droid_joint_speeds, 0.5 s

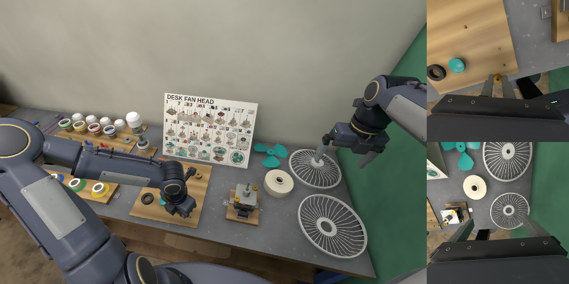R joints -18 17 -20 83 -14 80 1, 465 -280 284, 0 0 -100, -1 -100 0, 110. L joints 42 35 59 134 -65 56 43, 311 182 66, 0 0 -100, -38 -92 0, 19. Torso joints 516. Base. Camera 52 16 712, 69 14 -71, 19 -98 0

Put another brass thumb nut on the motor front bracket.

[0.00, 0.00, 0.00, 0.00, 0.00, 0.00, 0.00, 0.00, -0.10, -0.32, 0.20, -0.16, 0.55, 0.16, 0.43, 1.00, -0.001, 0.000, 0.000, 0.000]
